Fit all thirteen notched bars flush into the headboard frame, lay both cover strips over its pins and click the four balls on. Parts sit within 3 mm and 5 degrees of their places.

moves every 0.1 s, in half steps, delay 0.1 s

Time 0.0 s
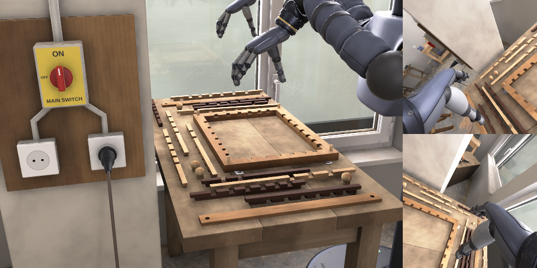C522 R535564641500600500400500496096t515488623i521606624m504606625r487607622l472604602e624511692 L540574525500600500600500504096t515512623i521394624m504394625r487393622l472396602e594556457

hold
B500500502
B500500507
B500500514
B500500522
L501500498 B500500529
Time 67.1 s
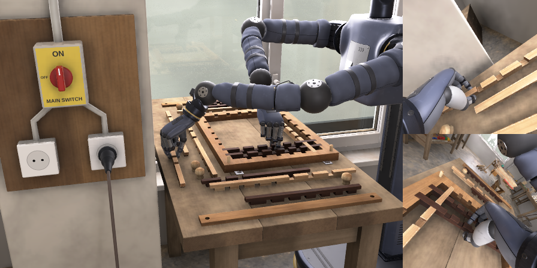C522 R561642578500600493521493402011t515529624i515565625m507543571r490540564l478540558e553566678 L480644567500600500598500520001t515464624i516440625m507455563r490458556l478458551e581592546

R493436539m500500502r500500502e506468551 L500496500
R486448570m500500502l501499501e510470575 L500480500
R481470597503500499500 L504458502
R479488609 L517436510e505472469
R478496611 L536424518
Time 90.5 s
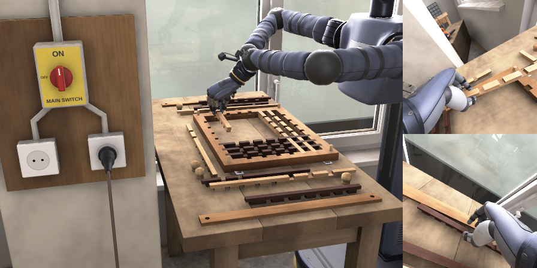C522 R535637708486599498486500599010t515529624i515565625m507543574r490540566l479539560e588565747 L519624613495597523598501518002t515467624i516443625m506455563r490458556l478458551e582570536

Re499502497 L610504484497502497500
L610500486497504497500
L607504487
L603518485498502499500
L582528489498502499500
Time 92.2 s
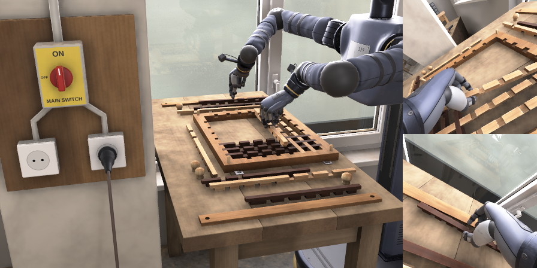C522 R536639708486599498485500599008t515530624i516563625m507543573r490540566l479539560e587565747 L560636607497599516599501514002t515466624i516443625m506455563r490458556l478458551e589574523

R500518500t501509497i501491497m500500497r500500497l500500497 L500504500490496498500e486488527
R500516500t500498501i499502501m500500501r500500501l500500501 L502502501494492499500
R501514498i499506502l500500501 L502500501496490500500
R501518498 L500500500498490499500t503486496r500499500
Rt500505499i500496499m500501499r500500499 L497502501500490500500
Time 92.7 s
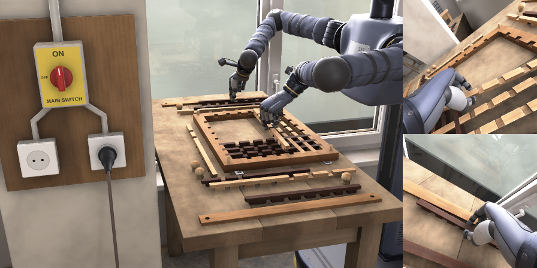C522 R536643707486599498486500599006t515532624i515562625m506543574r490540565l479539559e586567746 L561638607497600508598502519002t514466624i516443625m506455563r490458556l478458551e586573529

Rt500499500i499500500m500501500r499500500 L500500500500488500500
Rt500499500i500501500r500500501 L503500499500488500500
Rm500500501r500500501 L503502499500490500500
L500502500500490500500
L500500500500490500500
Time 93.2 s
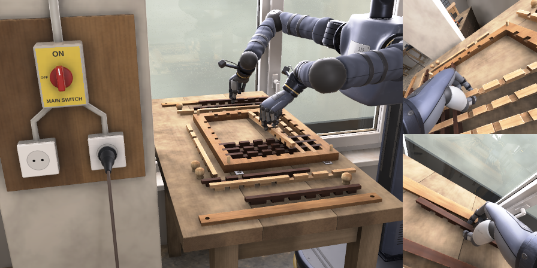C522 R536644707486599498486500599008t515531624i515563625m506544574r490540566l478539559e585567746 L560638607496600508596501529003t515467624i516443625m506455563r490457556l478458551e584574532

hold
hold
hold
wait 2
Rt500505500i500495500 L499506502505512502500
L499514502510522502500
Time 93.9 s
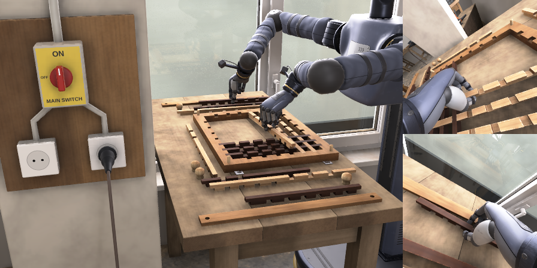C522 R536644707486599498486500599008t515530624i516563625m506544574r490540566l478539559e585567746 L560638607496600508594501533003t514467624i516443625m506455563r490457556l478458551e584575533

Rt500505500i500495500 L499514497510518502500
Rt500501500i500498500 L499510497510508502500
Rt500506498i501493498m500500499r500500499 L503508499510504502500
Rt501511496i502488495m500500497r500500497l501500497 L503508499508502501500
Rt502515495i503485494 L501504498506502501500e508500488
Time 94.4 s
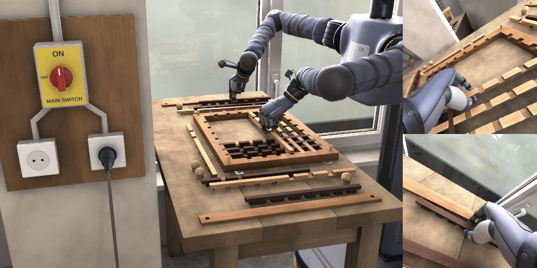C522 R536644707486599498486500599003t515533625i516559626m506544574r490540566l478539559e585567746 L560641608495598517598501521003t515467624i516443625m506455563r490457556l478458551e588578525

Ri502487495m500500497r500500497 L498504499506500501500
Ri502487495m500500497r500500497l501501497 L499504497508500501500
Rm500500497r500500497 L501506498510500502500
Rm500500497r500500497 L501506498
Rm500500497r500500497l500500498
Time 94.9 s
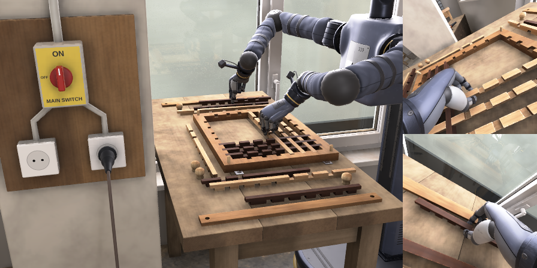C522 R536644707486599498486500599002t515534624i516558625m507544570r490540561l479540555e585567746 L560643608494597525598501521003t516467624i516443625m506455563r490457556l478458551e591580522

hold
Rm500500497r500501497l500500498
R500500500
hold
Rm500500497r499501499l500501499
hold
R500496500 Lt501489497i502510497
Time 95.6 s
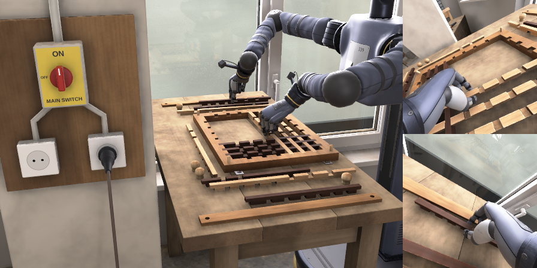C522 R536644707486599498486500599002t515534624i516558625m507544565r490541557l479540552e585567746 L560643608494597525598501521003t516467624i516443625m506455563r490457556l478458551e591580521

R500478500m500501499r500502499l500501499 Lt500496499i500503499
R501456498 Lt500501500i500499500
R500434485500488500500 Lt500502500i499498500
R497418468500474500500 L500498500t500503500i500497500
R496434450500460500500 L500482500t500504500i499496500
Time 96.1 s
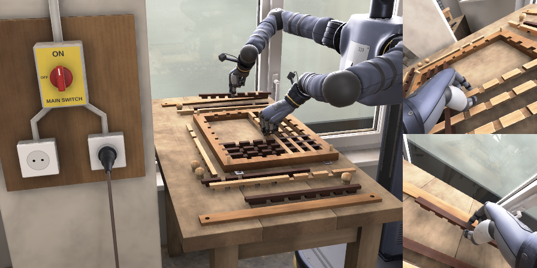C522 R536635706486599497482500598003t515534624i516558625m507545562r490543556l478542551e588565747 L560643608494597525598501521005t516468624i516441626m506455563r490457556l478458551e591580521

R494460436499448502500 L500460496500502500500
R493480429499444502500 L498440475498514499500t500501500i500496500m500500502r500502503l500500502e525450465
R495492430499442502500 L497432453496528500500i500497500m500501507r500502507l500501503e554434434
R495498428499442502500 L497450424494542499500m500501505r500500505
R495500428499442502500 L497476404492552499500m500501507r500500503l501502505
